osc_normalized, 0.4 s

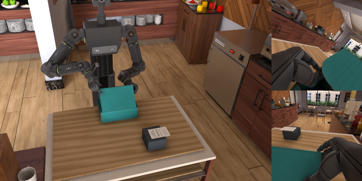R 511 -98 187, 20 58 -79, 97 -24 6, 49, tips 13 -2 104, 13 82 105, 5 36 62, -8 34 55, -18 33 50. L 519 110 130, 89 -40 -23, -42 -91 -2, 0, tips 14 -34 102, 14 -44 103, 6 -38 53, -9 -36 47, -18 -35 43. Base. Camera 1822 -269 1073, -79 25 -56, 28 96 2

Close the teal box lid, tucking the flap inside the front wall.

[0.000, -0.002, 0.000, 0.000, 0.000, 0.000, -0.17, 0.000, 0.000, 0.000, -0.003, -0.009, -0.002, 0.000, 0.000, 0.000, 0.000, 0.000, 0.000, 0.000, 0.000, 0.000, -0.094, 0.041, 0.055, 0.016, 0.038, -0.070, 1.00, -0.017, 0.116, 0.047, -0.017, -0.103, 0.047, 0.000, 0.000, 0.000, 0.000, 0.000, 0.000, 0.000, 0.000, 0.000, 0.000, 0.000, 0.000]
